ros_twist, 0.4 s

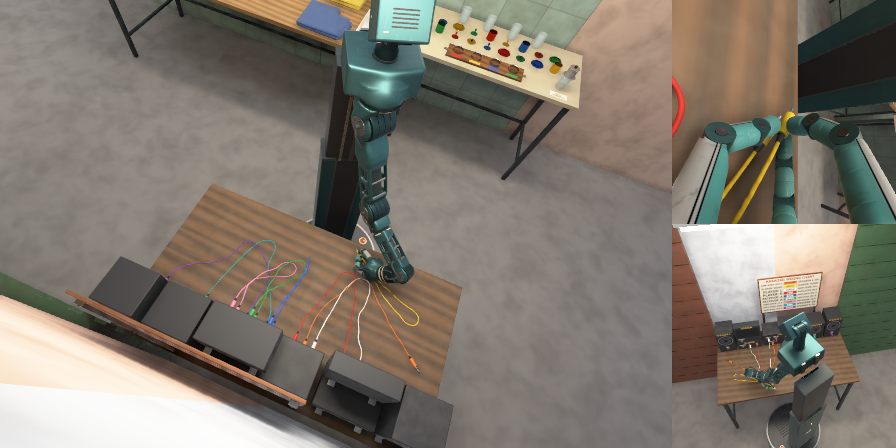R 250 53 31, -77 -30 -57, -58 70 42, 8, tips 0 -13 151, 10 6 151, -11 6 151. Base. Camera 807 -231 1374, -46 12 -88, 6 99 11

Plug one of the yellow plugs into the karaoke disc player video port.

twist: {linear: {x: -0.001, y: 0.000, z: 0.051}, angular: {x: 0.00, y: 0.00, z: 0.00}}
gripper: {position: 0.000}
thumb: {thumb_x: 0.000, thumb_y: 0.000, thumb_z: 0.000}
index: {index_x: 0.000, index_y: 0.000, index_z: 0.000}
middle: {middle_x: 0.000, middle_y: 0.000, middle_z: 0.000}
cmd_vel: {linear: {x: 0.000, y: 0.000}, angular: {z: 0.000}}
